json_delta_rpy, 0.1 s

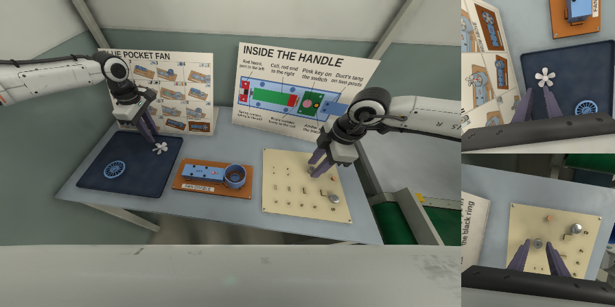R 408 -290 29, -1 0 -100, -99 14 1, 42. L 543 304 43, 0 0 -100, -99 14 0, 28. Base. Head 0 55. Camera 142 0 495, 57 0 -82, 0 -100 0

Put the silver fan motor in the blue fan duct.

{}
